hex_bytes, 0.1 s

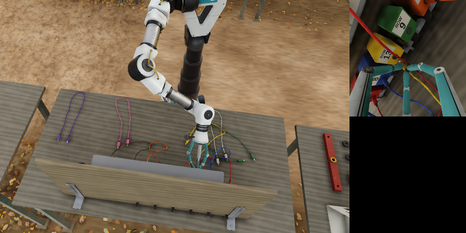R 179 1323 516, -8 71 -70, 8 71 70, 10, tips 0 -20 199, 7 0 197, -7 0 197. Base. Camera 1426, 5 85 53, 100 -5 0

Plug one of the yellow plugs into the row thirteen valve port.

800800800800800800EA7800800800800800800800800800800800800
